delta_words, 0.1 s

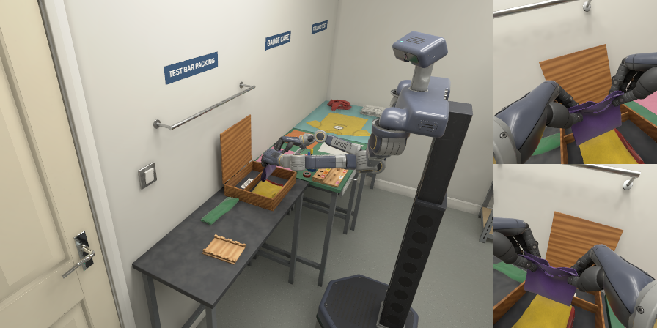R 168 802 1586, -61 76 -21, -76 -50 41, 0, tips 15 38 126, 22 51 126, 4 52 126, -13 47 121, -28 49 109. L 122 803 1502, -17 76 62, 76 50 -41, 1, tips 15 -35 126, 21 -50 126, 4 -52 127, -13 -47 122, -27 -49 110. Base. Camera 1831, 1 48 88, 100 -1 0

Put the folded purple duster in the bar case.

R left 20 down 12 away 11 tipaway 0t503525490i498488495m501492497r500501500l500500500 L left 21 down 12 away 11 tipaway 0 close 1t502472489i499513495m501509496r500500500l500500500 B500500500
